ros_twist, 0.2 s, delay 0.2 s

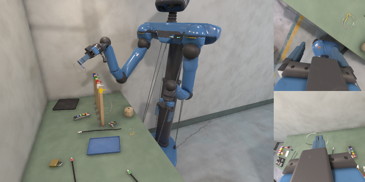R 670 -210 491, 87 6 -48, -12 -94 -32, 2. L 328 216 149, 22 0 -98, 0 -100 0, 94. Base. Camera 1047 623 700, -67 -62 -42, -69 72 5

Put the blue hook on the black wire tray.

right_twist: {linear: {x: -0.002, y: 0.000, z: 0.001}, angular: {x: 0.00, y: 0.00, z: 0.00}}
right_gripper: {position: 0.000}
left_twist: {linear: {x: 0.000, y: 0.000, z: 0.000}, angular: {x: 0.00, y: 0.00, z: 0.00}}
left_gripper: {position: 0.094}
cmd_vel: {linear: {x: -0.082, y: -0.162}, angular: {z: 0.02}}
